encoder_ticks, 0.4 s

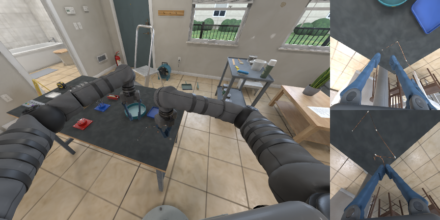R joints 70 28 -72 112 122 -130 99, 452 -68 131, 2 1 -100, 46 -89 0, 0. L joints 82 19 -79 69 136 -128 100, 584 96 155, -21 -2 -98, 7 -100 0, 30. Camera 102 -13 633, 73 -11 -67, -15 -99 0
2840,2363,1229,3322,3435,571,3174,0,2983,2261,1153,2832,3591,588,3191,30

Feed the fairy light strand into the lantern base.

2840,2363,1229,3322,3435,571,3174,0,2983,2261,1153,2832,3591,588,3191,30
